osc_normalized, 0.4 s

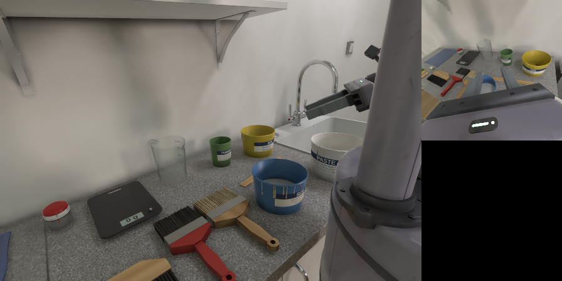R 368 118 251, 20 88 -43, 97 -23 -1, 50. Camera -263 293 424, 91 16 -37, 14 -99 -7

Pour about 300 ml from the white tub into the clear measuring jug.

[0.069, -0.361, -0.298, -0.344, 0.066, -0.296, 0.09]
